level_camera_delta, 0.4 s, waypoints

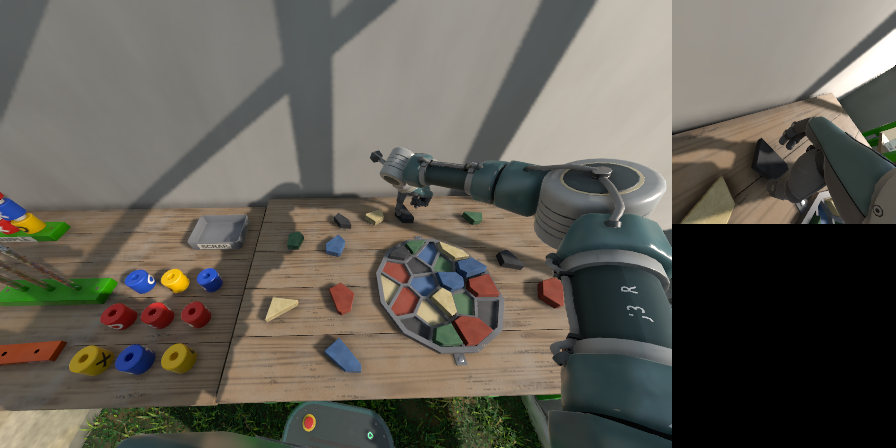R 229 501 523, 0 100 -1, 84 0 55, 54, tips 15 12 124, 23 81 125, 6 81 125, -10 41 65, -21 39 60. Base. Camera 552, 0 74 67, 100 0 0

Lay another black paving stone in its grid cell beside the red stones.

R498506506501500500499t500500500i501499500m500500500r500500500l500500499 B500500500
